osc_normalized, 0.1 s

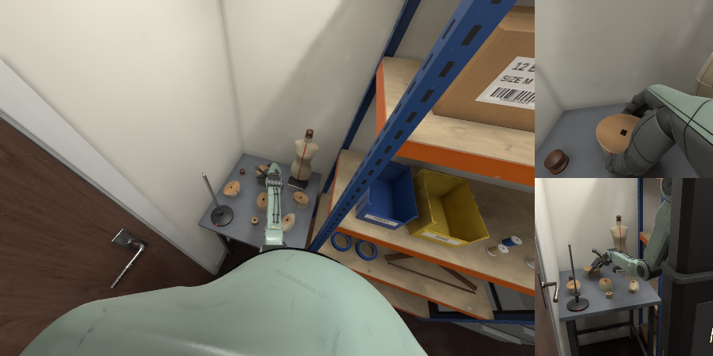R 727 291 50, 21 63 -75, 95 -32 0, 76, tips 20 10 149, 27 105 150, 5 104 150, -16 100 145. Base. Head 21 52. Camera 101 27 879, 57 22 -79, 36 -93 0

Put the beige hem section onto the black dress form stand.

[0.002, 0.001, 0.086, 0.000, 0.000, 0.000, -0.06, 0.000, 0.000, 0.000, 0.000, 0.000, 0.000, 0.000, 0.000, 0.000, 0.000, 0.000, 0.000, 0.000, 0.000, 0.000, 0.000, 0.000]
